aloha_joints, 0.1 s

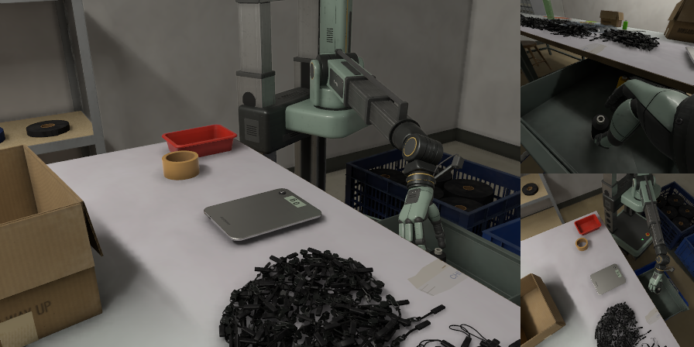R joints 41 85 152 152 -24 -45 75, 672 -583 689, 45 -5 -89, -11 -99 0, 58, tips 15 10 124, 21 83 126, 4 83 125, -12 84 122. Torso joints 419. Camera 1013 -1543 1269, -61 70 -38, 76 65 -3
[0.717, 1.476, 0.152, 0.152, -0.415, -0.783, 1.310, 0.60, 0.015, 0.010, 0.124, 0.021, 0.083, 0.126, 0.004, 0.083, 0.125, -0.012, 0.084, 0.122, 0.419]

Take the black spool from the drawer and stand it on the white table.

[0.710, 1.449, 0.157, 0.157, -0.433, -0.762, 1.337, 0.53, 0.015, 0.013, 0.124, 0.021, 0.079, 0.126, 0.004, 0.080, 0.125, -0.012, 0.080, 0.122, 0.419]
